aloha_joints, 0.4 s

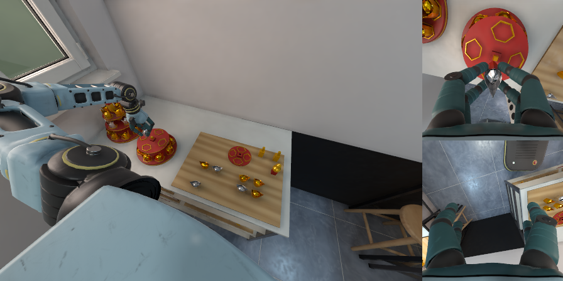R joints 137 102 -112 134 -80 113 126, 299 -368 1121, 0 0 -100, 0 100 0, 112, tips 19 -66 131, 19 66 131, -19 66 131, -19 -66 131. L joints 53 106 -80 96 -82 64 -70, 299 584 930, 0 -1 -100, 52 -85 1, 14, tips 19 16 131, 19 -15 131, -19 -15 131, -19 16 131. Torso joints 761. Base. Head 36 52. Camera 112 44 1454, 50 36 -79, 59 -81 0
[0.927, 1.850, -1.396, 1.680, -1.432, 1.110, -1.213, 0.13, 0.019, 0.016, 0.131, 0.019, -0.015, 0.131, -0.019, -0.015, 0.131, -0.019, 0.016, 0.131, 2.384, 1.785, -1.963, 2.342, -1.393, 1.964, 2.197, 1.00, 0.019, -0.066, 0.131, 0.019, 0.066, 0.131, -0.019, 0.066, 0.131, -0.019, -0.066, 0.131, 0.761, 0.000, 0.000, 0.000, 0.627, 0.907]

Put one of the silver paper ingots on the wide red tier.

[0.902, 1.731, -1.455, 1.388, -1.349, 1.053, -1.690, 0.10, 0.019, 0.015, 0.130, 0.019, -0.013, 0.130, -0.019, -0.013, 0.130, -0.019, 0.014, 0.130, 2.384, 1.785, -1.963, 2.341, -1.393, 1.964, 2.197, 1.00, 0.019, -0.066, 0.131, 0.019, 0.066, 0.131, -0.019, 0.066, 0.131, -0.019, -0.066, 0.131, 0.761, 0.000, 0.000, 0.000, 0.626, 0.908]
